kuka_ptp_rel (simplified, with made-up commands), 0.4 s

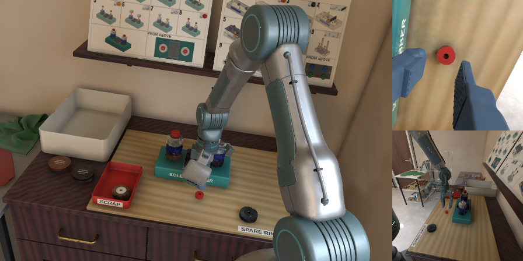R joints -21 39 113 3 31 -66, 486 181 84, -6 1 -100, -99 11 6, 37. Torso joints 329. Camera -409 270 855, 84 -5 -54, 1 -99 11

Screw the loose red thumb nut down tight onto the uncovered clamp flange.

PTP_REL {A1 -0.36, A2 2.08, A3 0.34, A4 -0.73, A5 -2.90, A6 0.92}
